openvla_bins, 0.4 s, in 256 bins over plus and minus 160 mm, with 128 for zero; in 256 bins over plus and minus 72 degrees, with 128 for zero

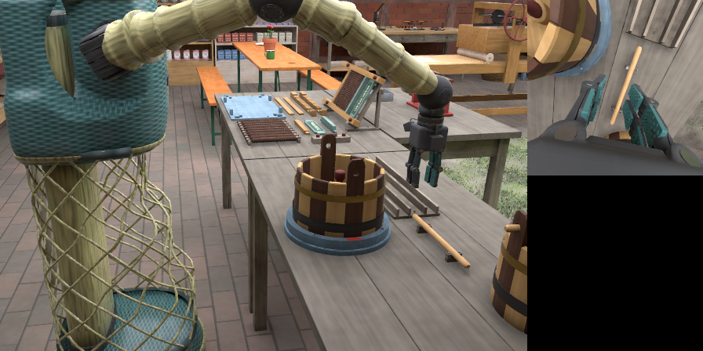R 423 7 1335, -2 93 36, 98 -5 17, 40. Base. Camera 666, 1 -93 -36

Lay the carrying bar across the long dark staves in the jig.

156 187 142 128 128 128 91 128 128 128
